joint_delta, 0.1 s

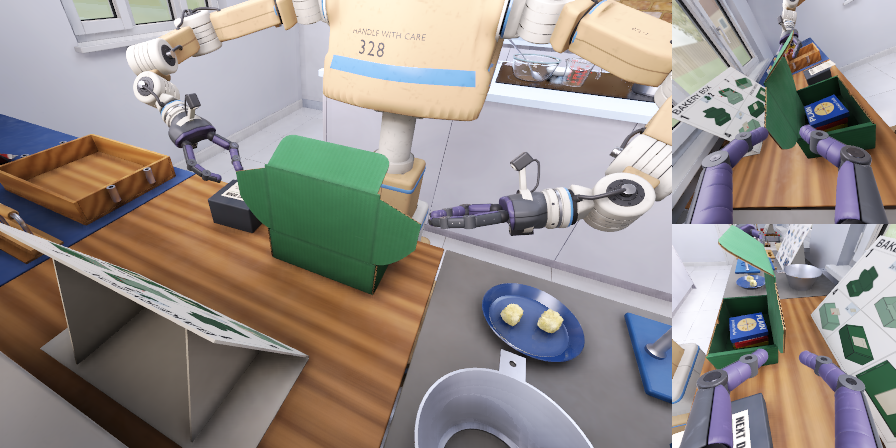R joints 64 54 -70 79 -49 35 131, 474 -225 994, 19 84 -50, 97 -22 0, 36, tips 0 -27 146, 0 25 147. L joints 68 60 -95 86 -9 44 123, 453 204 1006, 22 -93 -29, -91 -9 -40, 36, tips 0 27 146, 0 -26 146. Torso joints 555. Base. Camera 912 230 1319, -72 -33 -61, -43 90 2

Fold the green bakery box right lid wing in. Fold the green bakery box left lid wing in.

R498498501502502496501490t500506500i500495500 L527485503479436491569501t500499499i500500500 B500500500
